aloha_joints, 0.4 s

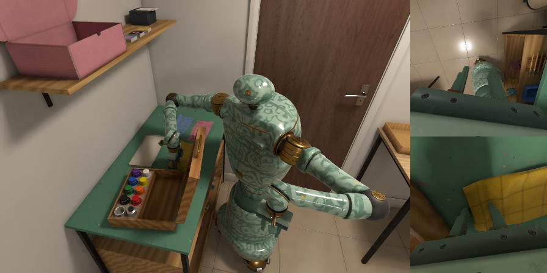R joints 87 65 -95 128 -136 100 82, 383 -283 803, -6 -5 -100, -76 -65 8, 42. L joints 120 90 -98 136 137 -119 107, 343 369 948, 0 0 -100, 37 -93 0, 41. Torso joints 238. Base. Camera 804 644 1750, -45 -66 -60, -82 57 -2
[2.094, 1.579, -1.718, 2.368, 2.390, -2.075, 1.873, 0.38, 1.522, 1.140, -1.658, 2.227, -2.371, 1.753, 1.434, 0.38, 0.238, 0.000, 0.000, 0.000]

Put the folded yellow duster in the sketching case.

[2.093, 1.579, -1.720, 2.366, 2.388, -2.073, 1.870, 0.38, 1.516, 1.112, -1.666, 2.201, -2.380, 1.763, 1.435, 0.38, 0.238, 0.000, 0.000, -0.001]
